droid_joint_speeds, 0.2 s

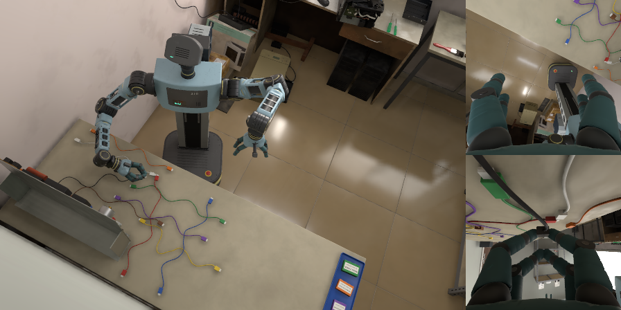R joints 1 46 -4 102 99 -80 -165, 426 -214 70, 9 82 -57, -99 11 0, 11, tips 19 -14 130, 19 13 131, -19 5 130, -19 -4 130. L joints 153 40 -129 74 -50 109 -65, 455 299 461, 0 0 -100, 0 -100 0, 112, tips 19 66 131, 19 -66 131, -19 -66 131, -19 66 131. Torso joints 645. Base. Camera 1140 131 1730, -46 6 -89, -2 100 8

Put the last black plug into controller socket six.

[-0.15, 0.05, 0.16, 0.08, 0.01, 0.12, 0.12, 1.00, 0.000, 0.011, -0.010, 0.000, -0.010, -0.020, 0.000, -0.010, -0.015, 0.000, 0.005, -0.015, 0.00, 0.00, 0.00, 0.00, 0.00, 0.00, 0.00, 0.00, 0.000, 0.000, 0.000, 0.000, 0.000, 0.000, 0.000, 0.000, 0.000, 0.000, 0.000, 0.000, 0.000, 0.000, 0.000, 0.00]
